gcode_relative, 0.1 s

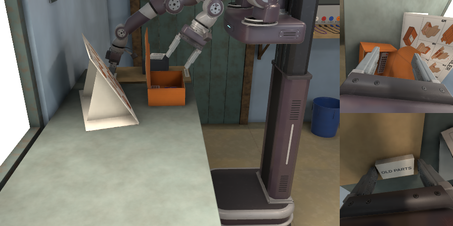R 682 -146 28, 30 2 -95, -3 100 1, 92. L 362 226 212, 55 7 -83, 82 12 56, 75. Base. Camera 403 1476 574, -1 -91 -42, -100 1 -1

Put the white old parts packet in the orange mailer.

T1 G91 G1 X0.0 Y0.0 Z0.0 A0.0 B0.0 C0.0 S88.4
